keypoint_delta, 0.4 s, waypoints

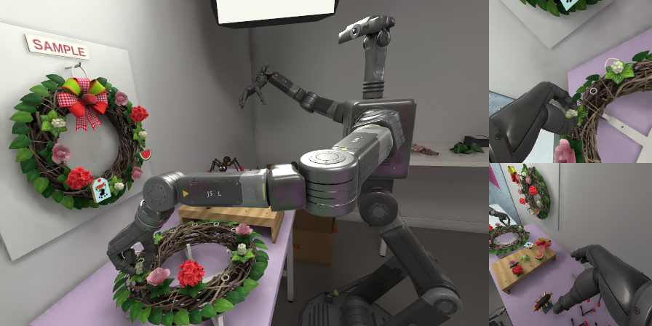R 46 27 1245, 7 88 -48, -99 0 -14, 96, tips 15 -12 123, 21 106 124, 4 106 125, -13 107 122, -28 104 102. L -270 357 439, -1 100 0, 100 1 -4, 10, tips 15 -32 124, 24 -56 125, 6 -58 125, -10 -42 58, -21 -41 52. Base. Camera 404, -2 27 96, 100 7 0

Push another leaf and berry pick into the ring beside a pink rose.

R500500500500500501500500501 L501509501489500501509500500t501494498i499503499m500502499r500500500l501501501 B500500500
